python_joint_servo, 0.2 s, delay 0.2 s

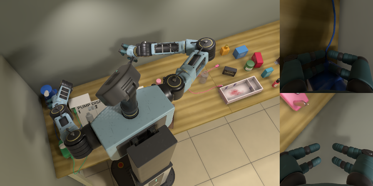R joints 86 77 -101 129 47 -45 31, 503 -226 269, 66 23 -71, 53 53 66, 24, tips 19 -20 109, 19 20 109, -19 20 109, -19 -20 109. L joints 58 11 -90 32 -139 80 116, 552 311 26, 3 62 -78, 20 76 62, 4, tips 19 10 109, 19 -10 109, -19 -11 109, -19 11 109. Torso joints 813. Base. Camera -314 153 1472, 40 -23 -89, -54 -84 -3
right.servo_j([1.496, 1.347, -1.761, 2.245, 0.818, -0.778, 0.535])
right.gripper.move(0.024)
right.move_thumb(0.019, -0.020, 0.109)
right.move_index(0.019, 0.020, 0.109)
right.move_middle(-0.019, 0.020, 0.109)
right.move_ring(-0.019, -0.020, 0.109)
left.servo_j([1.006, 0.186, -1.574, 0.562, -2.423, 1.388, 2.020])
left.gripper.move(0.004)
left.move_thumb(0.019, 0.010, 0.109)
left.move_index(0.019, -0.010, 0.109)
left.move_middle(-0.019, -0.011, 0.109)
left.move_ring(-0.019, 0.011, 0.109)
torso.move(0.813)
base.move(0.000, 0.000, 0.000)

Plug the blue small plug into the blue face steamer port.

right.servo_j([1.496, 1.345, -1.761, 2.242, 0.819, -0.777, 0.533])
right.gripper.move(0.025)
right.move_thumb(0.019, -0.020, 0.110)
left.servo_j([1.004, 0.243, -1.576, 0.673, -2.425, 1.428, 2.056])
left.gripper.move(0.003)
left.move_thumb(0.019, 0.009, 0.109)
left.move_middle(-0.019, 0.011, 0.086)
left.move_ring(-0.019, -0.011, 0.085)
base.move(0.000, 0.000, -0.001)
